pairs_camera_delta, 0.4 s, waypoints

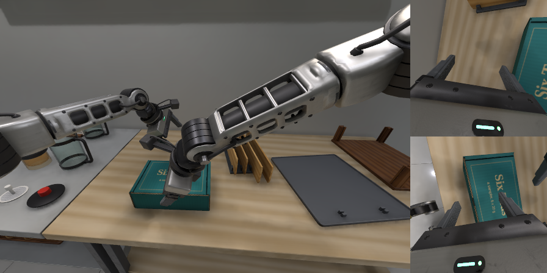R -96 126 409, -42 58 70, 5 -76 65, 86. L -109 -1 589, 44 50 75, -4 84 -54, 102. Base. Camera 417, 0 -87 -49

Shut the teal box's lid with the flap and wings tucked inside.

R: position x=+49 y=-29 z=-56 rotation rx=+0.1 ry=+0.1 rz=-0.2 grip=+11 | L: position x=-67 y=-46 z=-39 rotation rx=-0.1 ry=+0.0 rz=+0.1 grip=-10
